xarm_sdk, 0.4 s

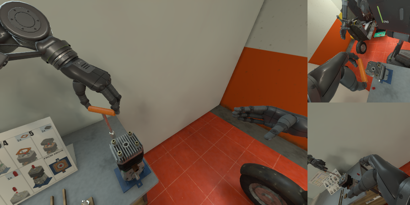R 279 -353 371, 1 98 -17, 100 -2 -6, 96, tips 15 -12 123, 21 106 124, 4 106 125, -13 107 122, -28 104 102. L 365 100 417, 4 0 -100, 27 96 1, 67, tips 14 -6 124, 25 -99 124, 6 -79 124, -10 -43 56, -22 -42 51. Base. Camera 76 -15 639, 79 -12 -61, -15 -99 0
right.set_servo_cartesian([279.3, -353.1, 370.5, -160.2, -79.3, 69.6])
right.set_gripper_position(850)
right.move_thumb(15.0, -12.1, 123.1)
right.move_index(21.1, 105.7, 124.2)
right.move_middle(4.0, 106.3, 125.3)
right.move_ring(-12.5, 106.9, 121.6)
right.move_little(-28.1, 104.4, 102.2)
left.set_servo_cartesian([365.5, 99.6, 417.1, 179.3, 2.4, 164.5])
left.set_gripper_position(596)
left.move_thumb(14.1, -6.2, 124.1)
left.move_index(24.6, -98.6, 124.3)
left.move_middle(6.0, -78.5, 123.8)
left.move_ring(-9.7, -43.3, 55.9)
left.move_little(-21.9, -42.2, 50.7)
base.move(0.0, 0.0, 0.0)

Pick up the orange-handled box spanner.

right.set_servo_cartesian([278.9, -353.1, 370.6, -160.4, -79.3, 69.8])
right.move_thumb(14.9, -12.0, 123.1)
right.move_middle(3.9, 106.3, 125.3)
right.move_ring(-12.6, 106.7, 121.6)
left.set_servo_cartesian([368.5, 99.9, 408.1, 180.2, -1.1, 163.5])
left.set_gripper_position(484)
left.move_thumb(17.0, -27.3, 122.8)
left.move_index(22.4, -75.5, 125.7)
left.move_middle(6.0, -79.4, 124.2)
left.move_ring(-9.8, -43.0, 56.3)
left.move_little(-21.6, -42.1, 51.5)
